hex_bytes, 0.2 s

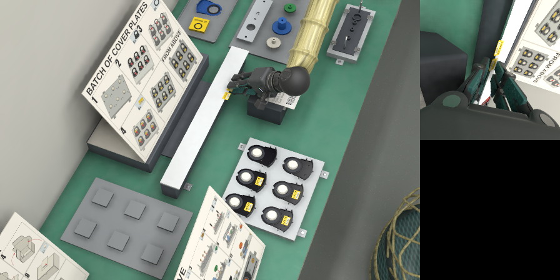R 20 1635 1250, -69 59 42, -55 -80 24, 15. Base. Camera 1716, -3 84 54, 100 4 0

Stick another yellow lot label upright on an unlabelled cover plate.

7F78237F175E7F780DDD7800800800
